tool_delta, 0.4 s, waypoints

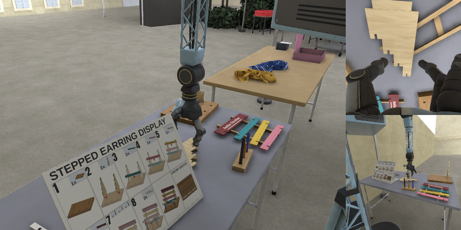R 64 587 993, -3 100 1, -76 -3 65, 81, tips 0 -53 176, 30 125 157, 0 51 178, -30 125 157. Base. Camera 662, 1 44 90, 100 -1 0

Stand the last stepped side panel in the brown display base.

R492501532501499500501t500501500i500500501m500499500r500500501 B500500500
